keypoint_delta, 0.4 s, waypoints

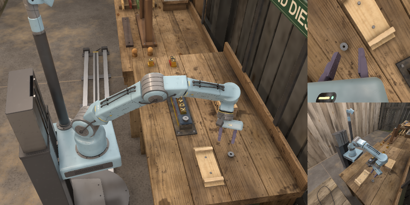R 291 1006 852, -14 84 -53, -97 0 25, 45. Base. Camera 1084, 0 68 73, 100 0 0

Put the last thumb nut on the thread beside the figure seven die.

R486531499567477497566476438 B500500500
